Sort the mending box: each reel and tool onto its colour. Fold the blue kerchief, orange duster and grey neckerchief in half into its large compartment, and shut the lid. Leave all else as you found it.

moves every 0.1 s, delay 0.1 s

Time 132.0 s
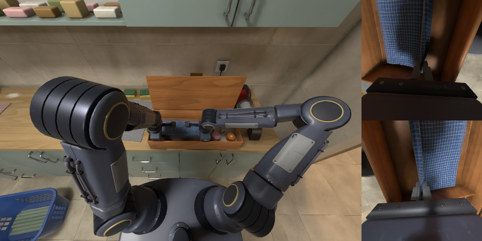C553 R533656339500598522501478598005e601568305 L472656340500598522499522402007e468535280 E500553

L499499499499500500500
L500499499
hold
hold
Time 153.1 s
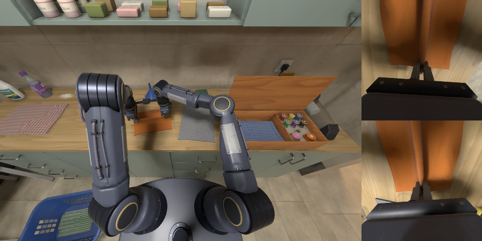C553 R478655375500600500482500598006e545591334 L433655367500600500518500402008e455550308 E500553

R501469497e498490497 L501469498
R502470497 L501470497
R504472496 L504471496
R508473496 L508473496
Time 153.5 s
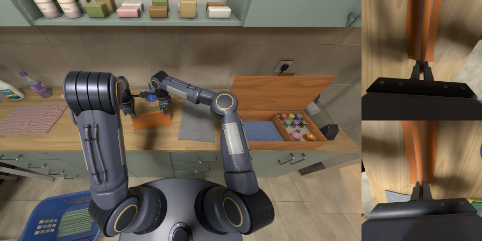C553 R479643374500600500482500598006e545586332 L433643366500600500518500402008e455545302 E500553

R513476495 L512477495
R517479493500501500500 L516479495500501501500
R524481491500502500500 L523481494500502501500
R530484490500503500500e529490495 L530484493500503500500e512495489
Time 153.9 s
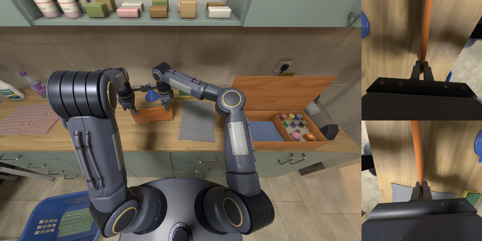C553 R483632373500600500483500598006e549579330 L438632365500600500517500401008e456541295 E500553

R535487489500503500500e534491494 L535487493
R538489488500503499500e536490491 L537488493500502500500
R539489487500503499500 L537489492500503500500
R538488487499502500500 L537489491500503500500
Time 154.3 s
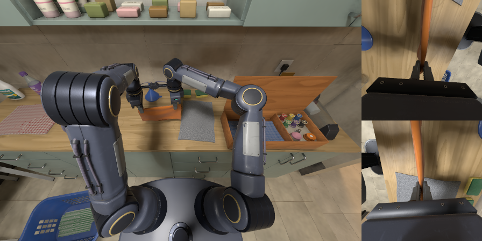C553 R497626368500600500487500599006e564574327 L451626362500600500514500401008e461538290 E500553

R537489488499502500500 L537489492500503500500
R538489488500503500500 L538489492500503500500
R538489488500503500500e532492482 L538489492500503500500
R537489488499503500500e530493482 L536489492
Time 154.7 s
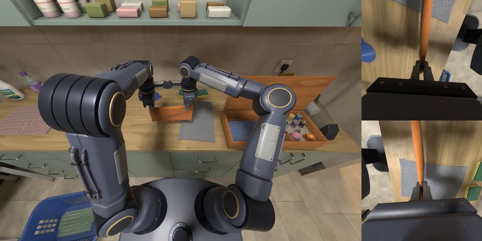C553 R514622363500600500491500600006e579568319 L468622359500600500509500400008e466537285 E500553

R537489488500503500500e528492480 L536489493500502500500e516501495
R537489488500503499500 L537489492500503499500e516502495
R538489488 L537489492500503499500
R537489488500502500500 L537489492500503500500
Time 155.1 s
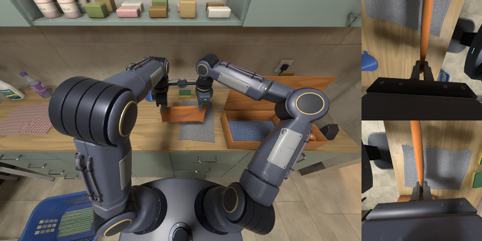C553 R530617358500600500495500600006e591565310 L483617356500600500506500400008e471537281 E500553

R535490488500503500500 L535490492500503500500
R532490489499503500500 L532491493
R527491491 L526492494500502500500
R521493493500502499500 L521493495500502500500
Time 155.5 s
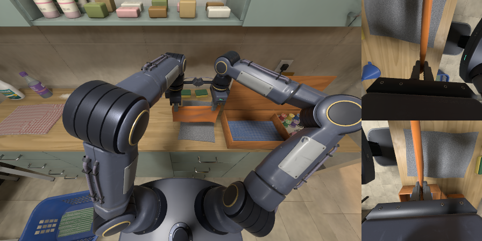C553 R545613354499600500499500600006e600560298 L499613353500600500502500400008e477538280 E500553

R515495494e508499490 L515495496
R510496495e506501494 L510497496
Re503501497 L504498498500501499500
hold
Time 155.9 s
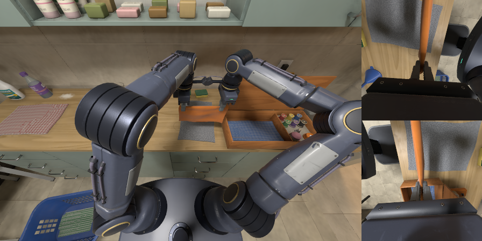C553 R553611352500600500500500600006e603559292 L506611352499600500500500400008e479538279 E500553

R499499499
hold
hold
hold
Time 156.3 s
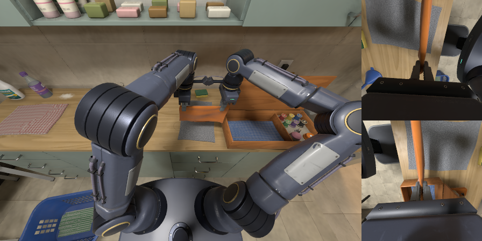C553 R553611351500600500500500600006e603559292 L507611352500600500499500400008e479538279 E500553

hold
hold
hold
B500498500
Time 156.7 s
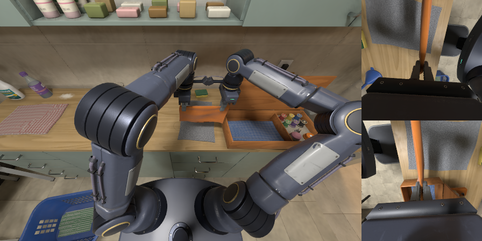C553 R553611351500600500500500600006e603559292 L507611352500600500499500400008e479538279 E500553

B500492500
B500481500
B500470500
L503500499500500501500 B500459500
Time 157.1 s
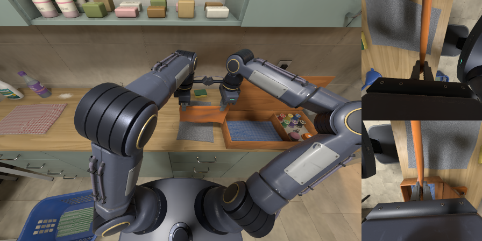C553 R553610351501600500500500600006e605559292 L507611352501600500499500400008e481538279 E500553

B500450500
L502499499 B500444500
B499438500
B499434500
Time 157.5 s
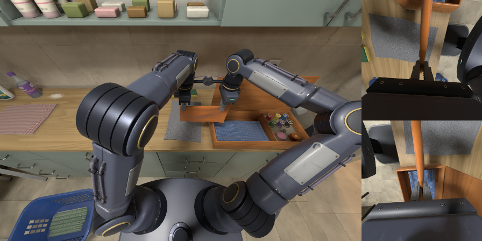C553 R553611351500600500500500600006e604559292 L507611352500600500499500400008e480538279 E500553

B500432500
B500435500
B500437500
B500442500
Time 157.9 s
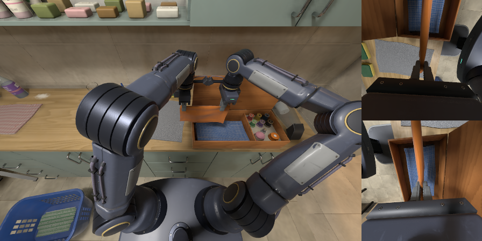C553 R553611351500600500500500600006e603559292 L507611352500600500499500400008e479538279 E500553

B500449500
R497499499500500500500 B500457500
B500466500
B499477500
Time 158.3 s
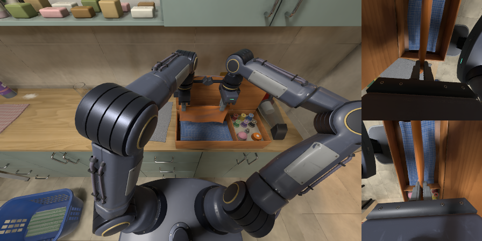C553 R552611351500600500500500600006e603559292 L506611352500600500499500400008e479538279 E500553

B499487500
hold
hold
hold
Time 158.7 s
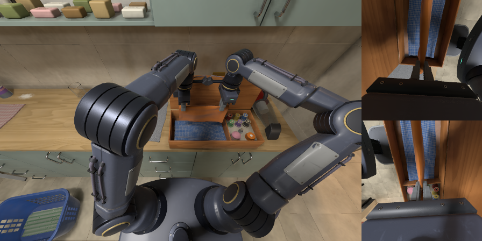C553 R552611352500600500500500600006e603559292 L506611352500600500499500400008e479538279 E500553

hold
hold
hold
hold
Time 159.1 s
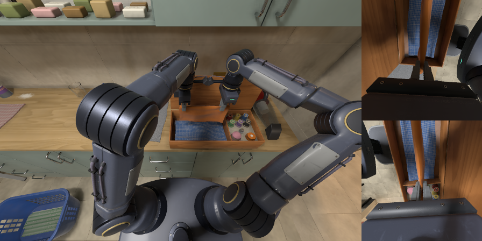C553 R553611352500600500500500600006e603559292 L507611352500600500499500400008e479538279 E500553

hold
hold
hold
hold
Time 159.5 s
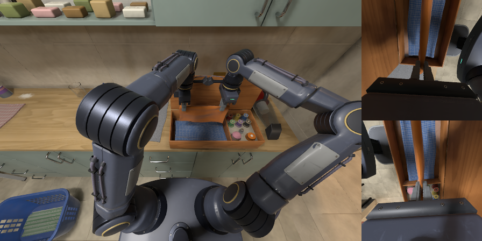C553 R553611351500600500500500600006e603559292 L507611352500600500499500400008e480538279 E500553

hold
hold
hold
hold
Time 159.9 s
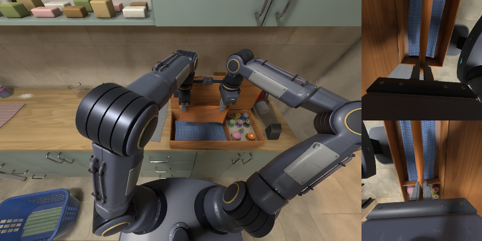C553 R553611351500600500500500600006e603559292 L507611352500600500499500400008e480538279 E500553

hold
hold
hold
hold
